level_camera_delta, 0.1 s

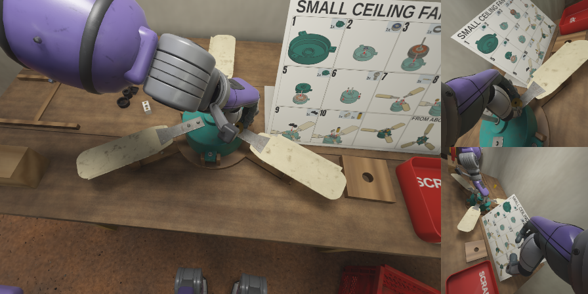R 440 144 163, 1 100 0, -60 0 80, 16, tips 17 25 106, 17 69 108, 6 44 74, -10 40 66. L 35 373 255, -1 100 1, -72 0 -70, 18, tips 16 -31 124, 24 -63 125, 6 -64 124, -10 -41 62. Base. Head 6 61. Camera 467, 0 88 48, 100 0 0

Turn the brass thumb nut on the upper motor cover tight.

R500500500500500500501t500500500i500500500m500500500r500500500 L500500500499538499485t500484495i498509497m500506498r500500497 B500500500 E500500
